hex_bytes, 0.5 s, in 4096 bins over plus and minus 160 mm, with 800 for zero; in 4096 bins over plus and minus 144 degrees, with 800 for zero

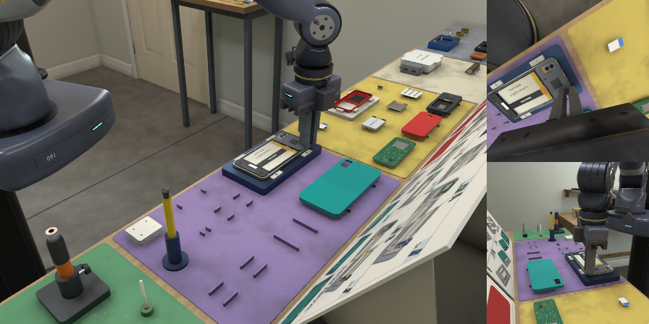R 123 412 705, 1 100 -2, 79 1 61, 8. Base. Camera 449, -1 55 83, 100 1 0

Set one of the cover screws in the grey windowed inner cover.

7FD7F98037FF7FC800F1D800800800
